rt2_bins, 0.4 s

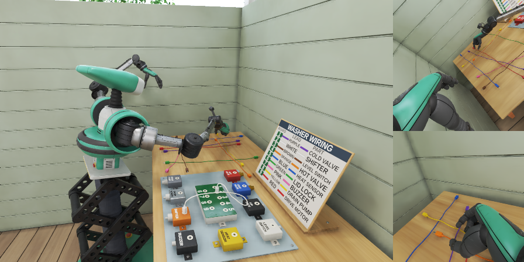R 721 -18 96, 12 66 -74, 98 -19 0, 15, tips 15 26 124, 16 69 125, 6 43 74, -10 40 66, -21 39 59. L 415 388 380, 0 0 -100, -85 52 0, 96, tips 15 12 123, 21 -106 124, 4 -106 125, -13 -107 122, -28 -104 102. Base. Camera -182 -1181 594, 50 81 -32, 85 -53 0

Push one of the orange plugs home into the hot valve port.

0 136 144 101 137 125 109 213 128 128 128 128 128 128 128 128 128 128 128 128 128 128 128 128 128 128 128 128 128 0 128 128 128 128 128 128 128 128 128 128 128 128 128 128 128 128 128 128
